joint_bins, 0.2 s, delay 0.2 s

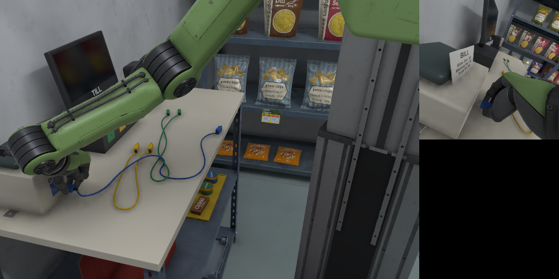R joints 13 34 57 -103 146, 316 -559 47, -1 -24 -97, -94 -33 9, 12, tips 15 34 124, 23 62 125, 5 61 125, -10 42 56. Torso joints 840. Base. Camera 660 91 539, -70 -51 -49, -59 81 0

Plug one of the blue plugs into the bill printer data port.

129 128 127 129 127 1 128 128 128 128 128 128 128 128 128 128 128 128 128 128 128 128
